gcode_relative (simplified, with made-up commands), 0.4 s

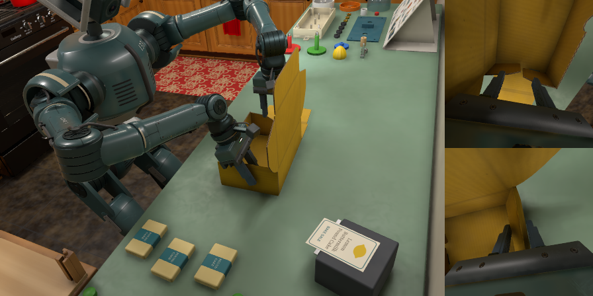R 514 -109 46, 42 5 -91, 6 -100 -3, 33. L 499 113 85, 2 -1 -100, -100 -2 -2, 57. Base. Camera 817 -742 675, -41 68 -61, 90 43 -12

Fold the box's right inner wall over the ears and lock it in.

T1 G91 G1 X0.2 Y-7.3 Z-2.9 A-1.2 B-0.1 C0.1 S12.9
T2 G91 G1 X0.0 Y0.0 Z0.0 A0.0 B0.0 C0.0 S57.3
